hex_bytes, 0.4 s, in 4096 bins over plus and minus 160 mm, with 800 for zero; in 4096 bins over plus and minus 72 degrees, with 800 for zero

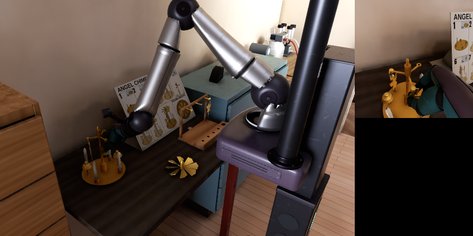R -252 607 859, -52 85 -12, -23 0 97, 0, tips 15 38 124, 17 50 125, 6 45 65, -10 42 57, -22 41 52. Base. Camera 740, 1 49 87, 100 -2 0

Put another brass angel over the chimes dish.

8D07AC8836DD80B9D7FEB800800800800800800800800800800800800800800800800800800
